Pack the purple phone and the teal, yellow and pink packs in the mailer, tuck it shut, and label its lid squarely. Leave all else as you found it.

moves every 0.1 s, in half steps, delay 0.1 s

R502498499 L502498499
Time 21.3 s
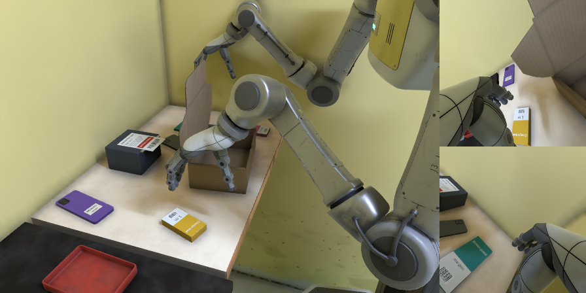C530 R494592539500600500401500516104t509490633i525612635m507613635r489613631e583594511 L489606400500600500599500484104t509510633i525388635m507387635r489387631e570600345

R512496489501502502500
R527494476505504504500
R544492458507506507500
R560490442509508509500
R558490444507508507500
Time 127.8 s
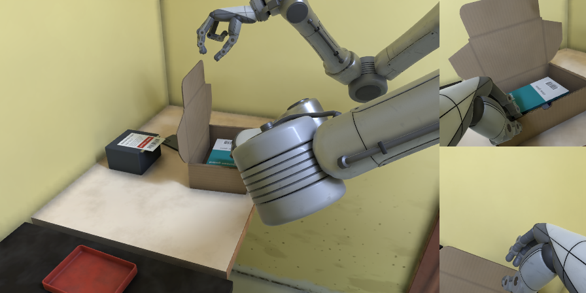C530 R492555473457589484412462530024t515531634i526571635m507571635r489543571e602578481 L515617436499593536596511473000t517458634i528444636m508445634r489456565e517552328

L487498489500518500500t502474488i494515493r500499497
L494498492500510500500t503474489r500499497
L498498494t503474489e494488495
Lt502474489i496516493r500499498
L500498497t502474489m500508496
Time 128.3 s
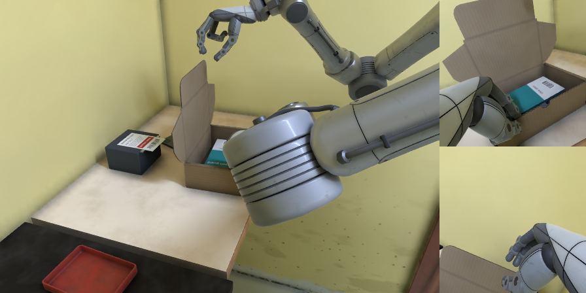C530 R492555473457589484412463530024t515531634i526571635m507571635r489543571e602578481 L513617435502593536593511465000t517458634i526444636m506445634r489455561e515548325

Lt502474489r500498499
R495506494500498500500 Lt502474488
R482524488500496500500t500506498i500497499m500497499r500500499 Lt502474488i494516492
R471536484500494500500t500501500i500499500m500499500r499500500 Lt502474488
R470540482500492500500t500503500i500499500m500499500r500500499 Lt502474489i496517492
R479530485t501510498i499495499m499496499r500500498 Lt502474489
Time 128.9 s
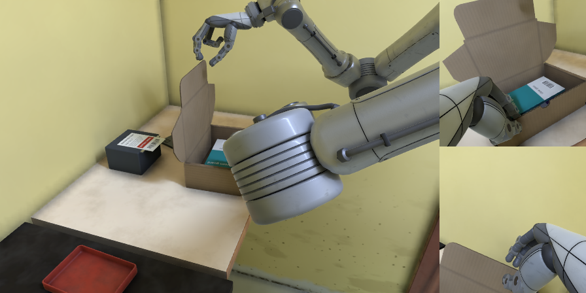C530 R488561471458589483411463527020t516533633i526569635m507569635r489543571e602579479 L513617435502593536593511465000t517457634i523444635m506445634r489453560e515548325

R493512493t501513496i499494498m499494498r500500497 Lt502474489m500507496
R500500497501498502500t499498500i500501500m500500501r500500501 Lt502472488i491515494
Rt498491503 Lt502472488i491515493
R503498498500500500500t499494503i501501502m500500502 Lt502472488i491516492m499506497
Rt500501501m500495500 Lt502473488i492517492
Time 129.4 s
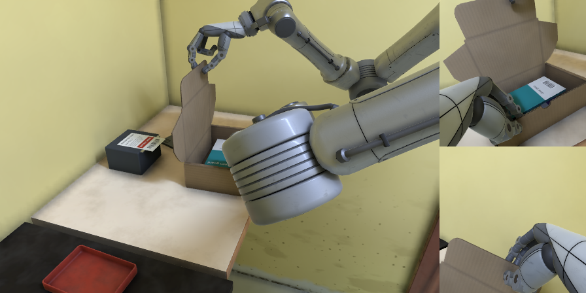C530 R486564469458589482411462525017t516535634i525568635m507568635r489543571e602580478 L513617434502593536593511465000t517458634i529444636m507445634r489453560e515548325

Rt501505500i500496500 Lt502473488
Rt501505500i500494500m500494500 Lt502473488
Rt501504500i500494500m500495500 Lt502473488
Rt501504500i500494500m500495500 Lt502473488i493518491
R502498499t501504500i500493499m500495499 Lt502473488
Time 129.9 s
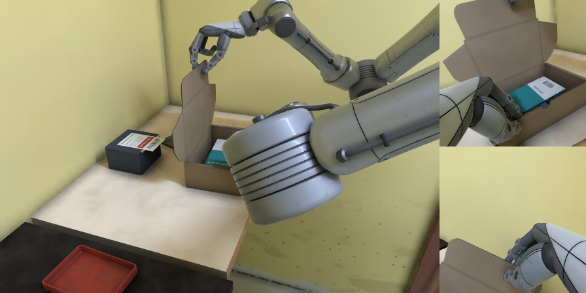C530 R486564469458589482411463525003t517541634i526561636m507559636r489543571e602580478 L513617435502593536593511465000t517458634i528444636m507445634r489453560e515548325

Rt500501500i500495500m500498500 Lt502473488m499506497
Rt501510497i498495498m500496498r500500499 Lt503473488i491517492
Rt502521491i497491495m499492495r500500497 Lt503472487m500505497
Rt503528487i496487493m499488493 Lt503473488i493518491
Rt503526488r500500497 Lt502474489i499518492
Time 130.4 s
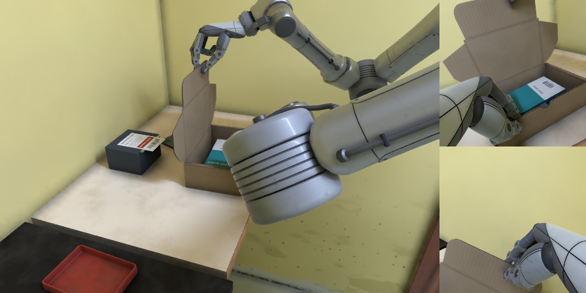C530 R486564469458589482411463525000t517543634i526559636m507557635r489543570e602580478 L513617435502593536593511465000t517457634i522444635m506445634r489453560e515548325

Rt502525489i497485494m499487493r500500497 Lt502474489
Rt502525489r500500497 Lt502474488
Rt502525488r500501497 Lt503473488m499505498
Rt502525488r500501497 Lt503473488i491518491
Rt502525488r500501497 Lt503473488
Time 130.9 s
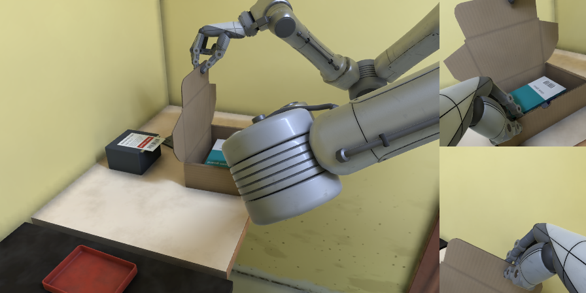C530 R486564470458589482411463525000t517544634i526558635m507557635r489544564e602580478 L513617434502593536593511465000t517458634i530444636m507445634r489453560e515548325

Rt502525488r500501497 Lt503473488i493519490
Rt502525489 Lt503474488i497519491
R502494496t502525489r500501499 Lt503474488
Rt502525489r500501499 Lt502474488i498518491
Rt502525488i496486494 Lt502474488
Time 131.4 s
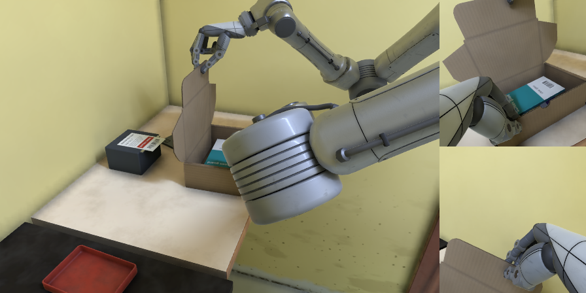C530 R486564469458589482411463525000t517543634i526558635m507556635r489546560e602580478 L513617435502593536593511465000t517457634i523444635m507445634r489453560e515548325

Rt502526488 Lt502474489
Rt502526488 Lt502474489
R503496498500500503500t502525488 Lt501474489
R508498497501500509500t502525488 Lt501474488
R514498495504500516500t502525488 Lt501474488
R523502491509500530500t502525489i498486494 Lt501474488
R531506488512500541500t502525489 Lt500474488
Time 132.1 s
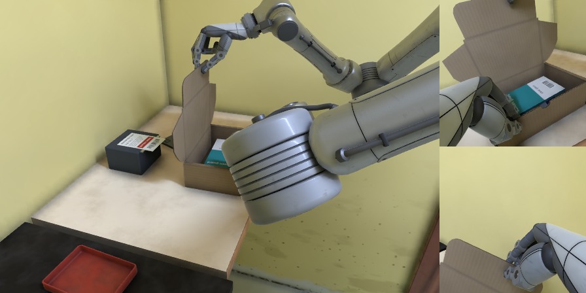C530 R487564469450585484414455524000t517544633i525558635m507556635r489546560e608584475 L513617435502593536593511465000t517457634i523444635m507445634r489453560e515548325

R533510488514500544500t501525489 Lt500475489
R533512488514500544500t501525489 Lt500475489
R529518489512500541500t501525489 Lt500475489
R527522490511500539500t501525489 Lt499475489
R523528491511500536500t501524489 Lt499475489
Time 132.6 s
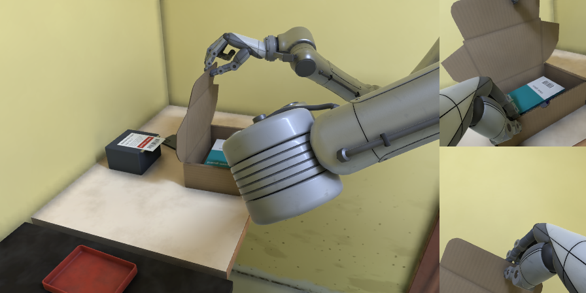C530 R494566467422562492438424518000t518544633i526560636m507557635r489546560e627596460 L513617435502593536593511465000t517457634i523443635m507444635r489453560e515548325

R521532492510500535500t501523490i496484493 Lt499475489
R517538493511500532500t501523490i496483493 Lt499475489
R514542495508500529500t501522491 Lt499476489
R511542495508500524500t500521490 Lt498476489
R508540497506500518500t501522490 Lt498476489
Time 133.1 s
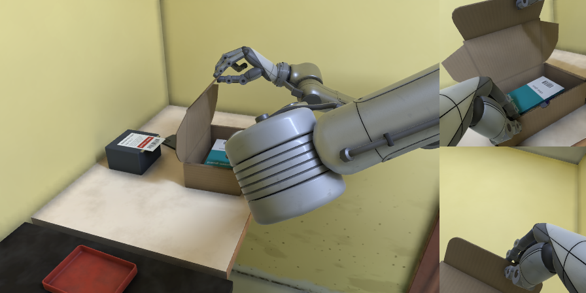C530 R499572466407536496464407510000t518545633i527559636m507558635r489546560e637600448 L513617435502593536593511465000t517457634i523443635m507444635r489453560e515548325

R505538496505500514500t501523490i495486494 Lt498475489
R503538498503500510500t501524489 Lt498475489
R502536499501500509500t501524489 Lt497475489
R497534500502500506500t501525489i497488495 Lt497475489
R496530501501500504500t501525489 Lt497475489
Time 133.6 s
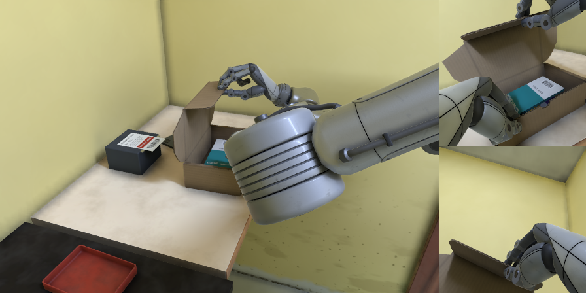C530 R500579465403524497476403507000t517543634i525557635m507558635r489546560e638600445 L513617435502593536593511465000t517457634i523443635m507444635r489453560e515548325

R497522500500500503500t501520492i498492497m499489495 Lt497476489
R498512501t500507497i500497499m500496498 Lt497476489
R500502500498500494500t500501500i500501500m500499500 Lt496476489
R502492499499500491500t500500499m499500500 Lt496476489
R508482497497498490500i500501500 Lt496475489
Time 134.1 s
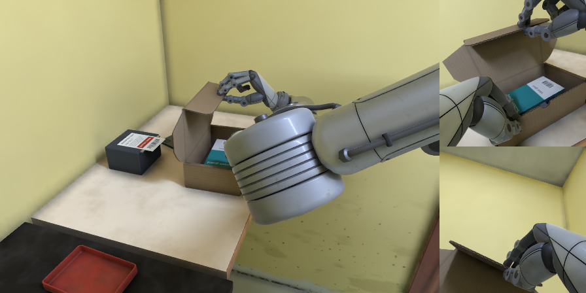C530 R500581465403522498478403506001t517541635i525558635m507559635r489546560e638600445 L513617435502593536593511465000t517457634i523444635m507444635r489453560e515548325

R514470495496498491500t500500499i500501500m500501500 Lt496475489
R518462494495500489500t500498500i500503500m500502500 Lt496475489
R523456491496500488500t499494500i500507499m500507499r500499503 Lt495475489
R527454490496500488500t498491500i500512499m500512499r500498506 Lt495476489
R527454490496500488500t499491500i500513499m500509500r500497507 Lt495476489
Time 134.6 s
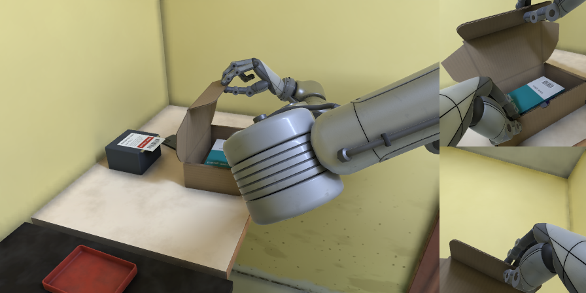C530 R503574464405531497469405509008t517539634i525563635m507563635r489546561e641600447 L513617435502593536593511465000t517457634i523444635m507445635r489453560e515548325

R523458491496500488500i500506501r500499506 Lt495476489i498518492
R515474494497500492500i500500501r500500505 Lt494476489
Rt500499501r500500503 Lt494476489i497517492
Rr500500502 Lt494475489i495514494
Lt495474489i493512495m499504498
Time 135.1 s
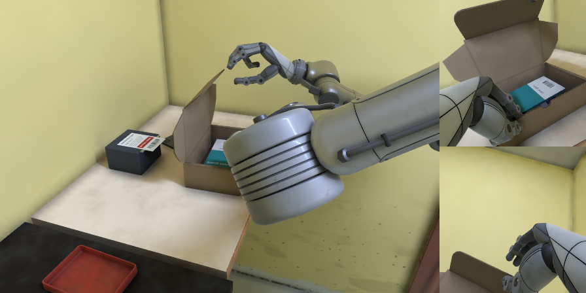C530 R508566463408539496461409511026t515530634i525572635m507572635r489544571e644600449 L513617434502593536593511465000t517459634i530445635m507445634r489453560e515548325

Lt495474489
Lt495475489i494515493
Lt494476489i496518491
R500500500 Lt494477490m500506497
Lt494477490i498519491
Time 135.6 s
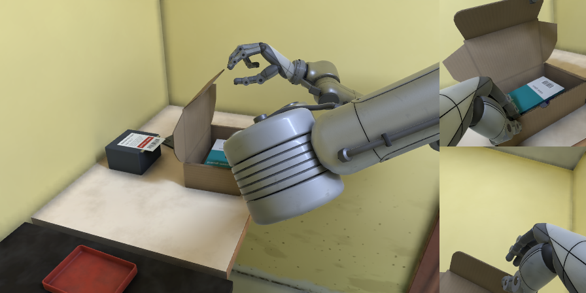C530 R508566463408538496461408511026t515530635i525572635m507572635r489544571e644600449 L513617435502593536593511465000t517457633i523443636m506444635r489453560e515548325

Lt493476489i499519491
Lt493476489
Lt493476490
R499494498500502493500t500501499 Lt496488495i499509496m500503499
R492486503499506481500t501506499i500498500m500498500r500500499 Lt500499500i499500500m500499500
R484476509495510469500t500501500i500499500m500499500r500499500 Lt500501500i499499500
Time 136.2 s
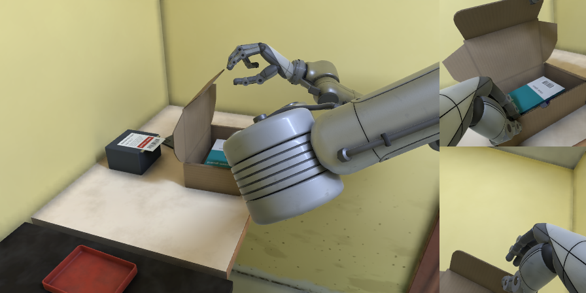C530 R508566463409542497458410512025t515531634i525571635m507572635r489544571e642600449 L513617435502593536593511465000t517458634i524443635m506444635r489453560e515548325

R479470515494514460500t500502500i500499500r500499500 Lm500499500
R477466526491518453500t500498500m500499500r500500501 L501486494i499500500m500499500
R474466539488520449500t500499500 L499466486t500501500i499499500m500499500
R474470556485520449500 L488440477502502499500t499504500i499495500m500495500e477458472
R473474576483518448500 L468420469504500499500t499508500i501490499m500490500r500502505e471438459
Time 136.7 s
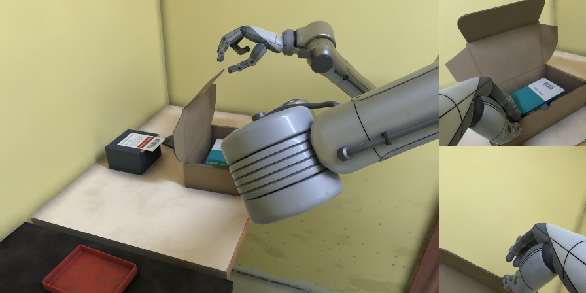C530 R501560471433574503429434527022t515532634i525570635m507570635r489543572e618593461 L513613433503593536593511464002t517460634i523441636m506442635r489453560e513544322

R476488586478510449500 L448406466504500499500t499508500m500490500e469424451
R478508590476498453500 L434400463503500498500t499505500i502494500r500501506e471416447
R481530587474484457500 L427398464499500496500r500501506e474406450
R484550581472472461500 L424396463496500498500i501499500r500501505e478398456
R487562568474466467500 L421406468493500497500i501500500e483396470
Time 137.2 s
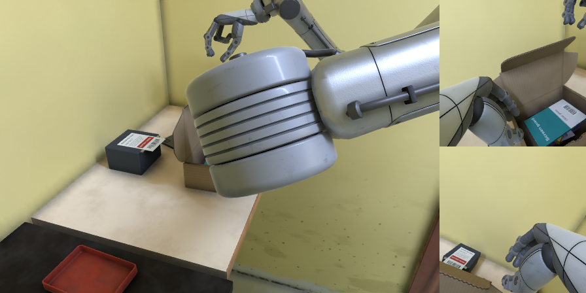C530 R496562491467594488410473535022t515532634i525570635m507570635r489543572e602579480 L499590424504592538593510465021t516468634i524430635m506431635r489455568e507526310

R489568550479466474500 L415428475491500494500r500501502e488404484
R491568526486474483500 L415456485493502493500
R494566502491486491500 L417486494495504494500
R498558487498494497500 L435514502498502494500
R500550480 L467538509
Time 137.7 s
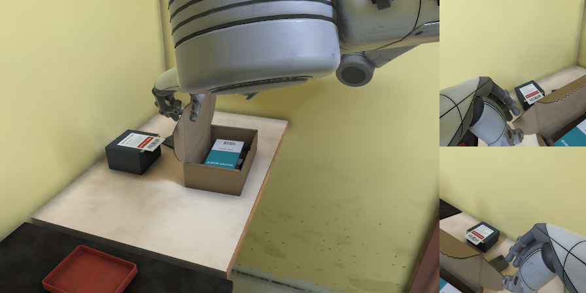C530 R493581501495594466401499513022t515532634i525570635m507570635r489543572e598570489 L474576419510594532593503462021t515469634i525430635m506431635r489457571e504506307

R501536484t500502500i500497500m500497500 L493552515500500500500t500497500i500503500m500502500
Rt501504500i500495500m500496500 L507554517500500500500t501496500i500505500m500504500e503544528
Ri500495500m500496500 L508540511i500505500e502530523
Rt501504500i500495500m500496500 L505518504t501497500i500505500m500504500
Ri500495500m500496500 Lt500497500i500505500m500504500
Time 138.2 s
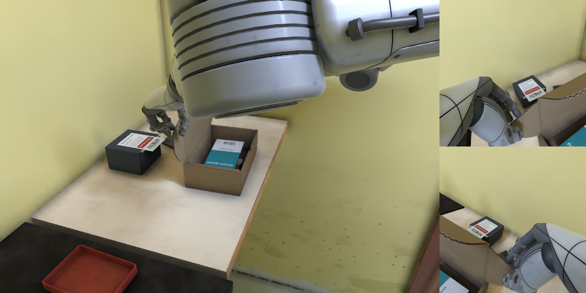C530 R493588499495594467401499512014t516535634i525565635m507565635r489543572e599572487 L472587423512594532593501462013t516465634i526435635m506435635r489457571e504514312

Rt500503500i500495500m500496500 L502498499t500497501i500505500m500504501
Rt500503500i500495500m500496500 Lt500497501i500506500m500504501
Rt501503500i500494500m500496500 Lt501496500i500501500m500505500
Rt501504500m500495500 Lt501494500m500506500
Rt500499500i500498499m500495500 Lt501494500
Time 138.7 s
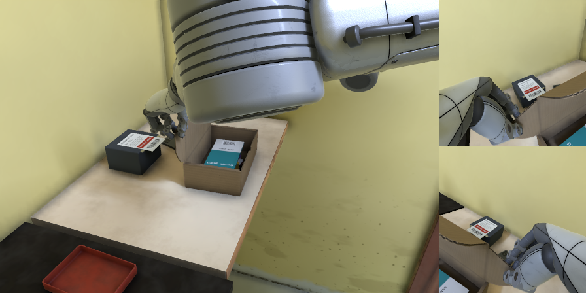C530 R493588499494594467401499512003t517539634i526558636m507559635r489543572e599572487 L472588423512594532593501462002t517460635i526441636m506442636r489457571e504514312

Rt500506498i499495498m500498499r500500499 Lt500498499i500503499m500501499
Rt502516494i498491496m499496496r500500497 Lt501489495i499507497m500505496r500500498
R505498496498506501500t503525490i497487495m499492495r500500497 L505498496502494499500t502480491i497511496m499510494r500500497
R509498496498514501500t502523490i496487494m499492495r500500497 L509498496504486499500t503475489i497512495m499512493r500500497
R517498493496528501500t502522491r500500497 L517498493509472499500t502476490r500500497
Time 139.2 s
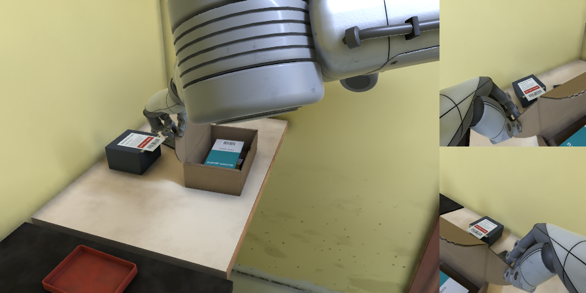C530 R493588499494594466401498514000t517542633i527557636m506555634r489543569e600572487 L473588423512594533593501464000t517457634i526442635m506444635r489457570e505515312

R523498488494542502500t502522491i496486494r500500497e517538458 L524498492512460496500t502476490r500500497
R527498486492550503500t502522491r500500497e516546447 L527498493515452497500t502476490r500500497
R526498484491552504500t502522491i497487495r500501497 L529498496514450499500t502476490r500500497
R523502481491550504500t502522491r500501497 L531500502514450499500t502476490r500499497e511550529
R520500476494550505500t502522491r500501497 L529500506516450501500t502476490i498510496r500499497e512548538
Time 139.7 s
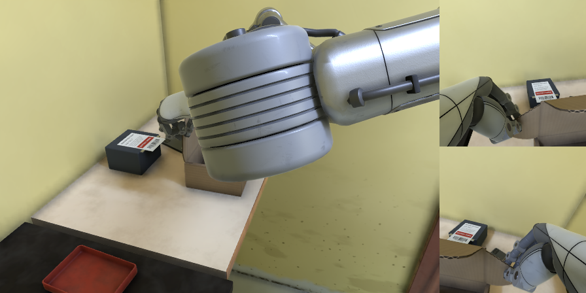C530 R498588497479592466413498550000t517542633i527555635m506556634r489544564e605583476 L477588422499590544600502499000t517457634i525443635m506443635r489457565e507526311

R517500473494552505500t502522491m500491496 L530502508517450503500t502476489e514550547
R516500471495552506500t501522491i495487494r500501498e506526447 L530500511515452504500t502476490i497510496r500499498
R514500468495552506500t501522491e513516471 L528498515512456503500t502476490m499511495e524558557
R512500469495550506500t501522491i496486494r500502499e513510483 L527498517507462503500t502477489i497511495r500499499e530564559
R509502469494550509500t501521491e507506485 L526500519503464500500t502477490r500498499e531556564
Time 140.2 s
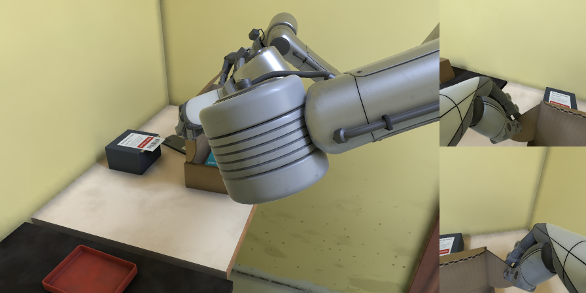C530 R502588491458588477450499587000t517542633i525557636m506555633r489546561e610591461 L483588424474583550589501545000t517457634i525442635m505444634r489455561e512543325

R507500468496550508500t501521491m500493497e499504488 L521500519503464500500t501479491i498511496m500509496
R504500468496550508500t501521491i496485493e489498491 L521498515503482500500t500490496i499505498m500504498r499500500
R501500467499550508500t501521491e479494495 L520500508503508500500t500500501i499500500m500499500r500502501
R497498465499550508500t501522491e470490497 L521500505504526499500t500501500
R494498465500550510500t501522491e459490488 L519500506506532498500t500499499i500502499
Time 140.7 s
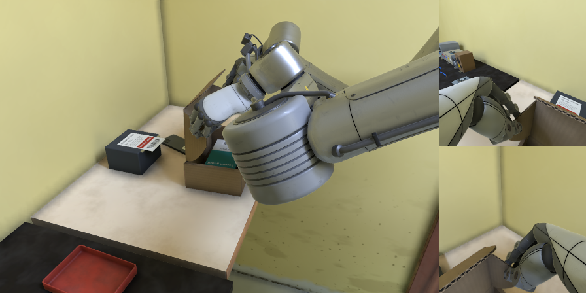C530 R504588485445584498495499600000t517542633i525557636m507555633r489547560e608591459 L488588428468582547583500556001t517459635i525438636m505445634r489455561e515547330

R492496469501544509500t501522491e459492473 L517500510506534498500t500499499i500503499m500499500
R492496471500532507500t501522491m499494497 L519500513506536498500m500499500
R494498477500518507500t501521491i497483493 L519500513506536498500t500501499i500501498m500495500
R498500480502506506500t500521491 L521502512506538498500t500500499i500503498m501497501r500500503
R502502482502500506500t500521491i497482493 L520502508504538499500t500501499i500503498m500495501e491482460
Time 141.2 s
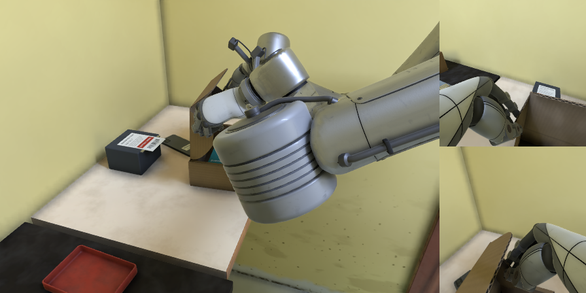C530 R502588480441579516526500597000t517542634i526561637m507555633r489547560e602591452 L492588430485580558596497529011t516463635i525431637m505441634r489455561e513545320

R506502484503498508500t500521491m499494497 L518504502506538501500i500507497m501497501r500501505e491480457
R515508487505496514500t500521491i495481492 L520508493504538502500t500502499i500503497m501493500r500501505
R526516489508496521500t500521491i495483492e555518512 L527516486502536503500t500502500i501500499m501496500r500501505
R532520487509498526500t500521491e567516528 L534518485499524506500t499504501i501494501m501494501r500500504
R533524488508498529500t500521491e567510538 L536522489497510507500i501494501
